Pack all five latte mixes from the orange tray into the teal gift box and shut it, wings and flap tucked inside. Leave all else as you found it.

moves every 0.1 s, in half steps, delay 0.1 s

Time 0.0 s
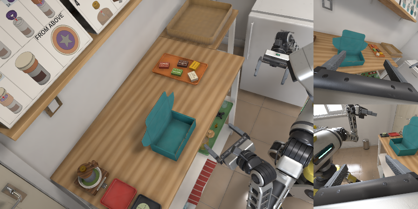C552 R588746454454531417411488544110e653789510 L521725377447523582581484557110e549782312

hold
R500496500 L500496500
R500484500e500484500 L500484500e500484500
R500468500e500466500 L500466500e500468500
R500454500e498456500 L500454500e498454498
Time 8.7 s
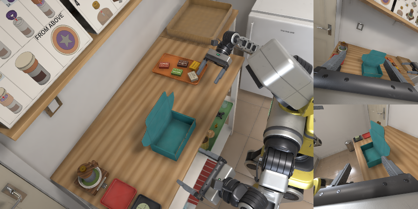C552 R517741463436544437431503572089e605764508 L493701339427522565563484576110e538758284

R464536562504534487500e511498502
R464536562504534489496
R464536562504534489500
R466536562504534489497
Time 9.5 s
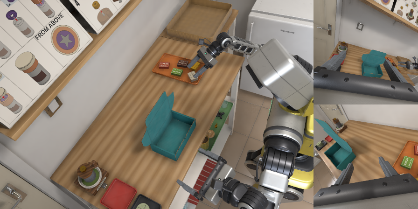C552 R502757491423559476476508597073e605763509 L493701339427523565563484576110e538758284

R468536564504534489500
R468536562504534489496
R468536562504534489500
R469534561504534489496
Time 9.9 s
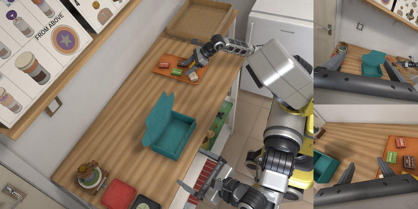C552 R494764504425566497502507600065e599763508 L493701339427523565563484576110e538758284

R469534561504534489500
R470534563504534489496
R470536563504534489500
R473534558502534489500
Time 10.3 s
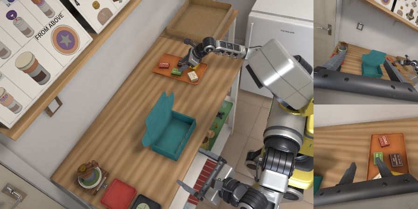C552 R488772518432572518528503596057e591763506 L493701339427523565563484576110e538758284

R479526547502528491500
R484518534503518495500
R491510518502510498500
hold
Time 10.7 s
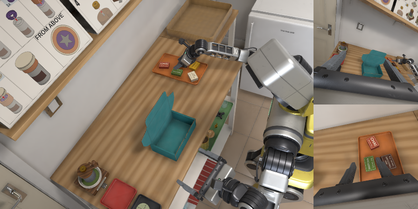C552 R484777526439574528542500591057e585762504 L493701339427523565563484576110e538758284

hold
hold
R493532507499498496497
R488562513498498492500
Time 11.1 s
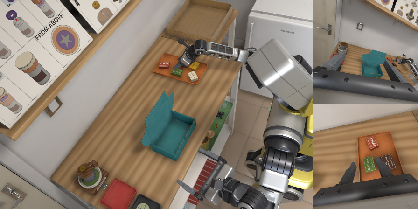C552 R483781527441576528542500591054e584762504 L493701339427522565563484576110e538758284

R486574513496498493500
R488568511
R493552507500500498500e493518485
R496534503500500498481
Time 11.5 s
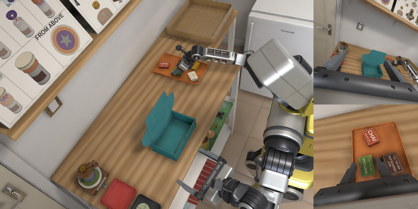C552 R481794529443578526541500591042e582765501 L493701339427523565563484576110e538758284

R498516498500500500500
hold
hold
hold
R503488495
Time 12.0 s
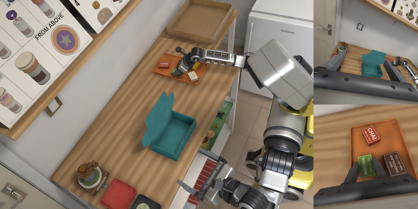C552 R481794529443577526541500591041e582766500 L493701339427522565563484576110e538758284

R506464491
R509434476
R515424454500502500500
R514438430
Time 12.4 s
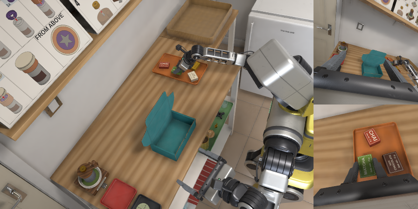C552 R483785525443578526542500591041e583764502 L493701339427523565563484576110e538758284

R512460410500504498500
R512472400
R514474397498504498500e483504487
R514474397498504498500e478492494
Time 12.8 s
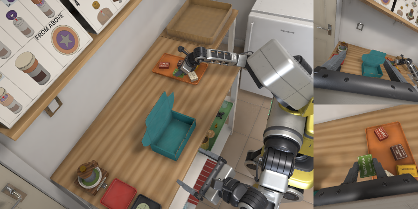C552 R486776506444578528544499590041e580765500 L493701339427523565563484576110e538758284

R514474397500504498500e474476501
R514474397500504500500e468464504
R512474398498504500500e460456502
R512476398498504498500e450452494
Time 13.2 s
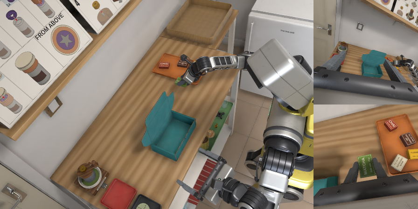C552 R489770483445578530547500588041e573758500 L493701339427522565563484576110e538758284

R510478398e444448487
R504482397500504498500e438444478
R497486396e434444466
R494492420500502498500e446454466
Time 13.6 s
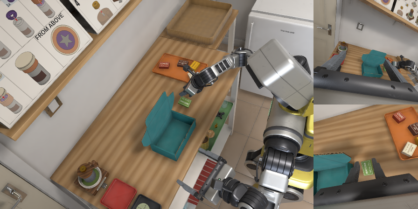C552 R490766461446579531550500587035e560746496 L493701339427523565563484576110e538758284

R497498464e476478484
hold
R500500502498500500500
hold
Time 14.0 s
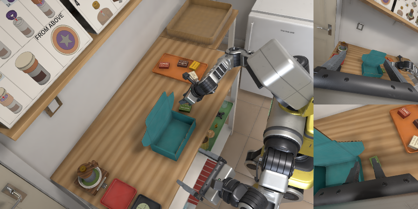C552 R489765454447579531550499586035e557743493 L493701339427523565563484576110e538758284

hold
R504512507500494502506e514494518
R507526517503490504517e529494535
R512540528503484505500e546504544
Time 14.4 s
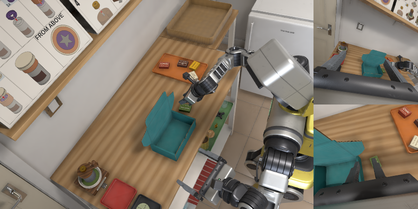C552 R490767455445578530548500588051e560743497 L493701339427523565563484576110e538758284

R513550532504478507506e561516549
R512546530502480508500
R508532521501486506500
R504518509
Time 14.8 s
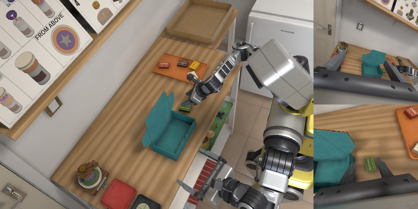C552 R492776461438575523536500593058e571746505 L493701339427522565563484576110e538758284

hold
hold
hold
R489530504
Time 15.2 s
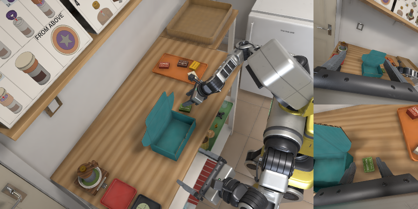C552 R492778462437574523534500594058e572746505 L493701339427522565563484576110e538758284

R477560509
R478572511
R481568508
R489552504
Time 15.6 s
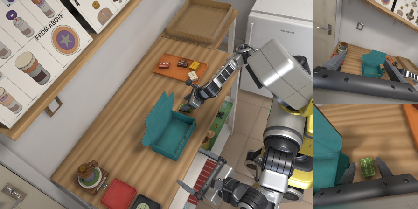C552 R488793464437574523534500594058e572752503 L493701339427523565563484576110e538758284

R496534501
R498516500
hold
hold
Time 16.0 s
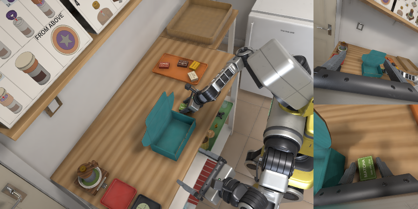C552 R487796464437574523534500594058e573754502 L493701339427523565563484576110e538758284

R502500500500500500478
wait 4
R500500500500500500495
hold
hold
R502476500
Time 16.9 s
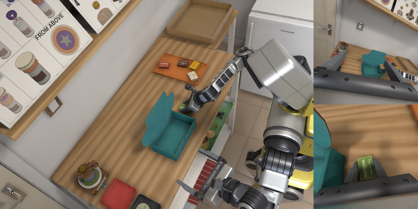C552 R488796464437574523534500594041e573754502 L493701339427523565563484576110e538758284

R505450495
R508428480500504498500e478468500
R509420462500512498500
R504428438500522498500
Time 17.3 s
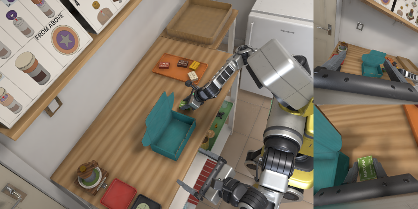C552 R489782459438575525538500593041e568749502 L493701339427522565563484576110e538758284

R496444417500530498500e409462431
R477464407500524498500e404438419
R460480402500514498500e415430413
R448494404500504498500e431438410
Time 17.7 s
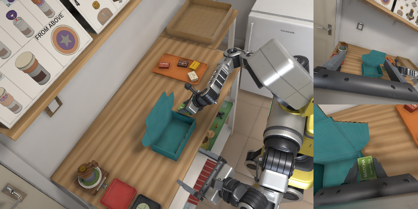C552 R486774443444576534552500585041e549738485 L493701339427523565563484576110e538758284

R441500408498498498500e447462409
R435506409498494498500
R436508413498494500500
R447506429498494500500
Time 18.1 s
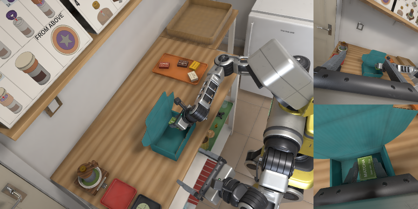C552 R472774423445577534552499586041e539733464 L493701339427523565563484576110e538758284

R463506448
R480504473
hold
hold
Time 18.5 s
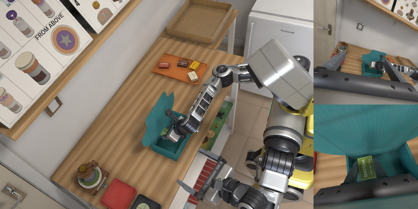C552 R466775413444577532550500587041e537733455 L493701339427523565563484576110e538758284

hold
R489522506
R478544511
R474562513
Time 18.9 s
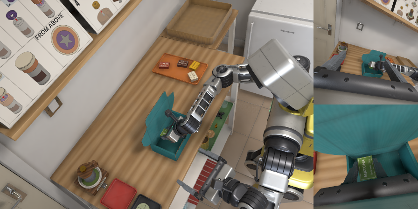C552 R463780415445577532550500587041e537735455 L493701339427523565563484576110e538758284

R476568513
R485562507
R495550503
R500530500
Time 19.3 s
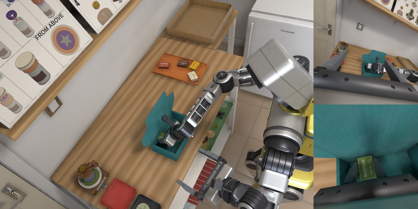C552 R460793417444577532550500587041e538741452 L493701339427523565563484576110e538758284

R500514500502500500510
R502506500502500500508
hold
R500500500
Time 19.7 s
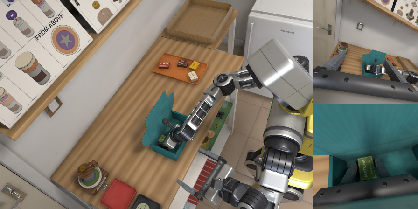C552 R460795417444577532550499587049e539742452 L493701339427523565563484576110e538758284

hold
hold
hold
R500476500
R504450499
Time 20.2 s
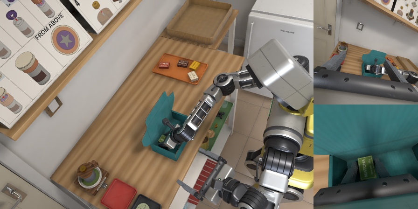C552 R460793416444577532550499587049e538741452 L493701339427523565563484576110e538758284

R519428494498500500500
R534416497498498500500
R545430530500494502500
R548456566500490502500
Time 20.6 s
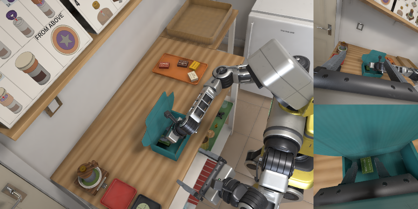C552 R468776420442576530547501588049e538734461 L493701338427522565563484576110e538758284

R548480588500488500500
R546494595500486502500
R542500598502486502500
R543502600502486500500
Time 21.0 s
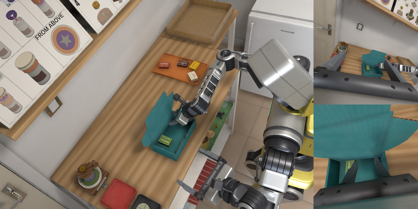C552 R478774440438575524537500593049e548733486 L493701339427522565563484576110e538758284

R539500600500486500500
R533500602500488502500
R529502602500490502500e582488575
R525502603500492502500
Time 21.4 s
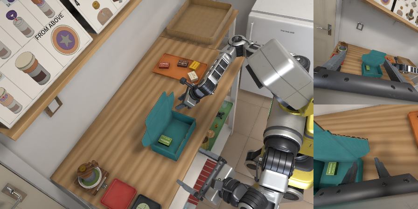C552 R484775460436574519529501596049e566732505 L493701339427522565563484576110e538758284

R521500604
R517502607502502500503
R513504607502504502500
R510504608500504502500
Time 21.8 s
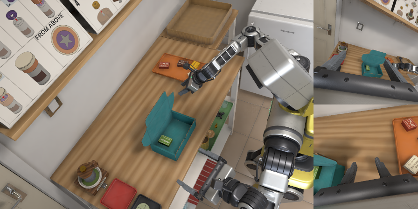C552 R488775483435573520529500596052e583731514 L493701339427522565563484576110e538758284

R508504609500504502500
R506502609500504502500e550490516
R505502607500504502500e546488513
R505502607500504502503e536494509
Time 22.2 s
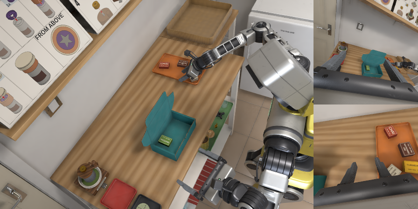C552 R490776510434572522532501595052e594730518 L493701339427522565563484576110e538758284

R504504609502504502500e530498506
R504504609502504502500e521500504
R505504607500504502500e515498503
R504502603500504502500e506500501
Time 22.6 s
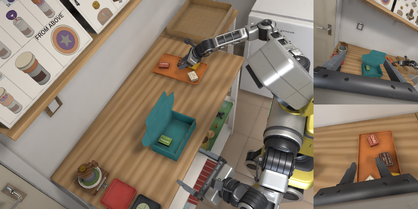C552 R491777533434571524535501594055e599729519 L493701339427523565563484576110e538758284

R503500587
R502502561500502502500
R502502530
hold
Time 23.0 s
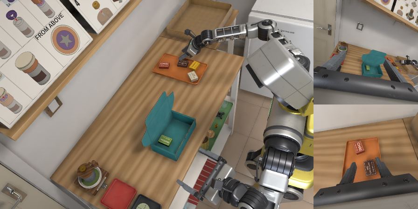C552 R492777544434571525536501593055e599730519 L493701339427523565563484576110e538758284

hold
R500500500
R498506500
R489530504
R477558509
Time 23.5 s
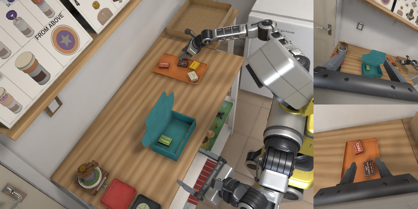C552 R491778545434570525536501593055e598731519 L493701339427522565563484576110e538758284

R475572509
R479568506
R489552504
R496534501502500500481e487506496
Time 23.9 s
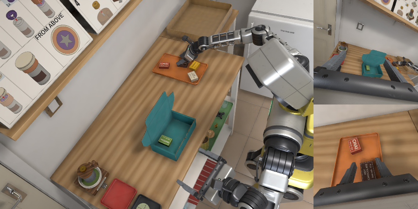C552 R487792546434571525536501593055e591737516 L493701339427523565563484576110e538758284

R500516502
hold
R500500502
hold
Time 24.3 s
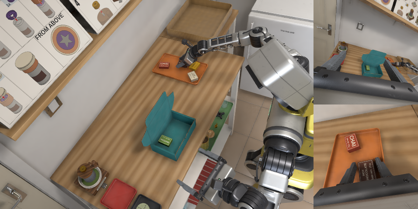C552 R486795547434571525536500593041e590737516 L493701339427523565563484576110e538758284

hold
hold
hold
R504480499
R507456494
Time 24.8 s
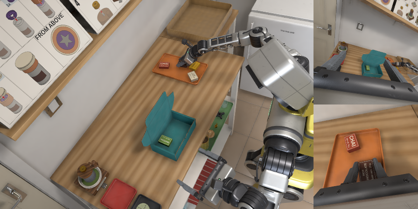C552 R487794547434571525536500593041e591736517 L493701339427523565563484576110e538758284

R509434476
R511432451498502500500
R510452427498506500500
R510476408500506498500
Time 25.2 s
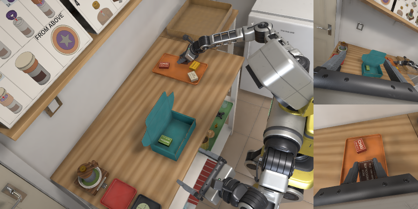C552 R489781534435571527538500592041e596731519 L493701339427522565563484576110e538758284

R508488400500506498500
R506492399500506500500
R506494397500506500500
R506492399498506498500e472500493
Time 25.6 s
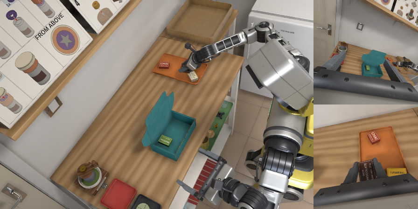C552 R491779512436571530542500591041e595732518 L493701339427523565563484576110e538758284

R508492398498506498500e461498489
R508494398500508498500e454500487
R506494399500508498500
R504492399500506498500
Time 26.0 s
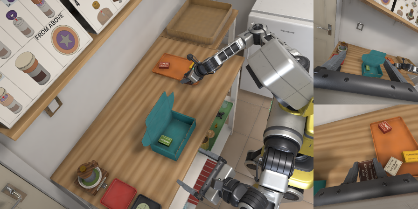C552 R492777492438572532547500588041e585732515 L493701339427522565563484576110e538758284

R502492400500506500500
R498492398500508500500
R492494400498508498500
R486496399e419500443
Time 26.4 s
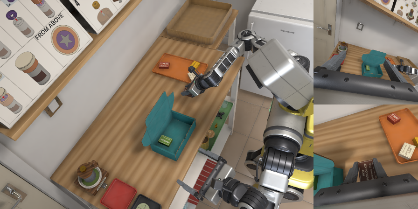C552 R492776470440572535552501586041e570735507 L493701339427523565563484576110e538758284

R480496400
R472496402
R461498406500498498500
R451500410
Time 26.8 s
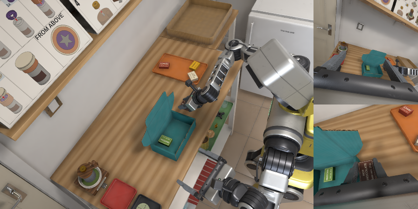C552 R485775449441573535552500586041e553735492 L493701339427523565563484576110e538758284

R446500413500496500500
R445500417
R454500434498496500500
R466500454
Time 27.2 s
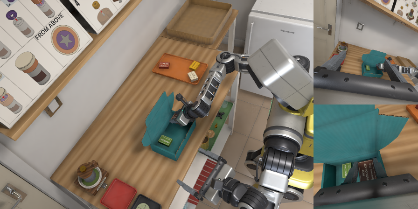C552 R473775430441573534550500587041e543735475 L493701339427523565563484576110e538758284

R481500477
hold
hold
hold
